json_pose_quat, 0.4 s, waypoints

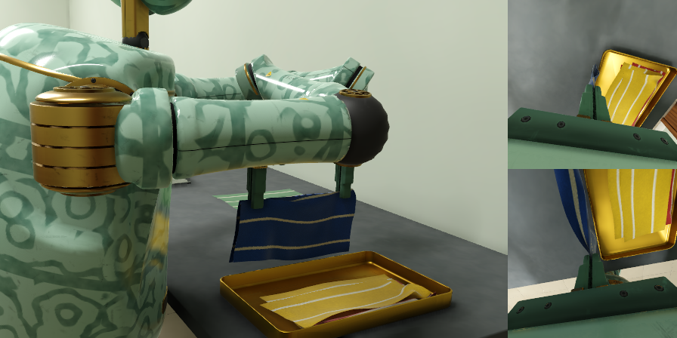R 307 125 155, -1 0 -100, 43 -90 0, 2. L 482 207 154, -1 1 -100, 44 -90 -2, 2. Base. Camera 242 -806 400, 6 98 -20, 100 -6 3
{"right": {"position": [0.307, 0.125, 0.155], "rotation": [0.001, 0.975, 0.221, -0.007], "gripper": 0.002}, "left": {"position": [0.482, 0.207, 0.154], "rotation": [0.008, -0.974, -0.224, 0.001], "gripper": 0.002}, "base": [0.000, 0.000, 0.000]}

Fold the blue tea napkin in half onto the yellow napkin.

{"right": {"position": [0.308, 0.123, 0.154], "gripper": 0.004}, "left": {"position": [0.483, 0.205, 0.153], "gripper": 0.003}}
